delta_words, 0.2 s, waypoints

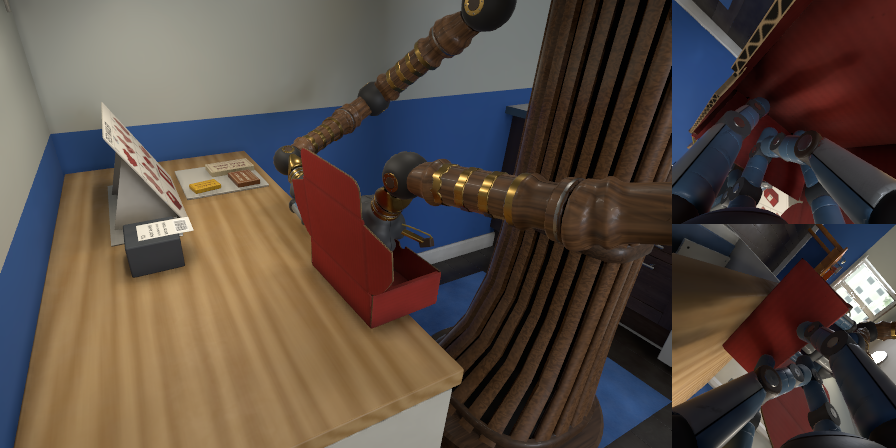R 3 459 856, 46 30 -84, 13 -96 -26, 0, tips 0 28 160, 31 4 188, -1 36 190, -33 2 189. L 50 490 795, -26 84 47, 41 54 -74, 0, tips 0 -21 162, 32 -5 189, -1 -25 187, -32 -3 190. Base. Camera 1382, 1 46 89, 100 -1 0

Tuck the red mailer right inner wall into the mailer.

R right 4 near 6 tipaway 0t500501499i506503500m500497499r504503499 L right 2 down 2 near 2 tipaway 0t500497496i502499500m500490504r500500500 B500500500
